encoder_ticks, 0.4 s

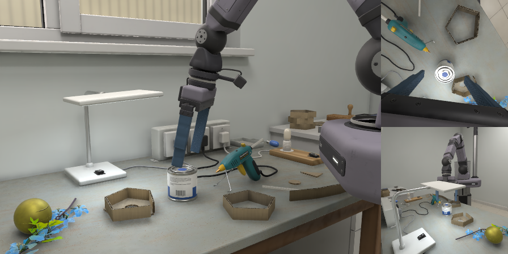R joints 25 19 121 7 29 -24, 436 -161 109, 21 -3 -98, 13 99 -1, 128. Torso joints 760. Camera 287 627 310, 17 -97 -17, -98 -18 -1
2338,2266,3420,2130,2375,1776,128,760

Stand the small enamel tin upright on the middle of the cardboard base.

2336,2277,3425,2143,2352,1765,128,760
